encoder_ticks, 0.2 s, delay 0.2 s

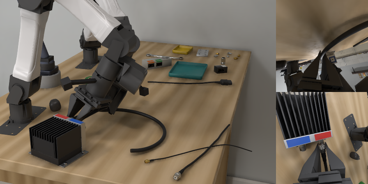R joints -3 13 115 79 99 -75, 248 -377 51, -46 -13 -88, -86 30 41, 19. L joints 59 47 68 30 58 -68, 317 -231 30, -20 -70 -69, 72 -58 38, 9. Camera 636 -1279 510, -21 91 -36, 97 23 1
2016,2200,3359,2943,3171,1198,19,2717,2587,2817,2384,2707,1273,9

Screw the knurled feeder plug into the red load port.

2037,2098,3440,2853,3198,1233,15,2717,2587,2817,2384,2707,1273,5
